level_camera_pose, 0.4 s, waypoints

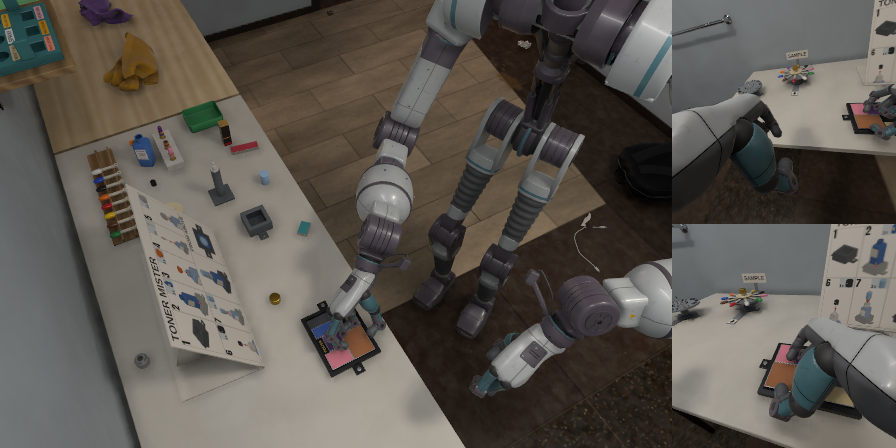R 63 1145 501, 22 82 -53, -89 -5 -45, 31, tips 25 24 134, 24 94 138, 9 56 79. L 310 1040 395, -28 94 18, 59 2 81, 26, tips 24 -26 133, 25 -90 135, 9 -54 93. Base. Camera 1166, 1 81 59, 100 -1 0
R516786375522582447411495455031t500500500i500500500m500500500 L578760349472594518559502581026t500500500i500500500m500500500 B500500500

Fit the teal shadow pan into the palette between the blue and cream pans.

R516784375523582447411495455032t499498502m500499513
